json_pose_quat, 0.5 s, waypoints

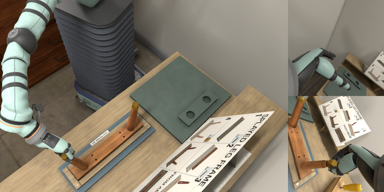R 429 -736 214, 11 -10 -99, 98 16 9, 18, tips 12 23 104, 17 54 106, 4 52 105. L 458 23 353, 48 -79 -39, -80 -57 18, 81, tips 13 10 103, 18 -89 104, 3 -89 105. Camera 769 -854 1012, -25 46 -85, 86 51 2
{"right": {"position": [0.429, -0.736, 0.214], "rotation": [0.076, 0.647, 0.759, -0.004], "gripper": 0.018, "thumb": [0.012, 0.023, 0.104], "index": [0.017, 0.054, 0.106], "middle": [0.004, 0.052, 0.105]}, "left": {"position": [0.458, 0.023, 0.353], "rotation": [0.317, 0.763, -0.336, 0.452], "gripper": 0.081, "thumb": [0.013, 0.010, 0.103], "index": [0.018, -0.089, 0.104], "middle": [0.003, -0.089, 0.105]}}

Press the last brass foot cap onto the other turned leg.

{"right": {"position": [0.430, -0.734, 0.207], "rotation": [0.058, 0.650, 0.758, 0.023], "gripper": 0.002, "thumb": [0.015, 0.041, 0.098], "index": [0.017, 0.041, 0.101], "middle": [0.004, 0.047, 0.103]}}
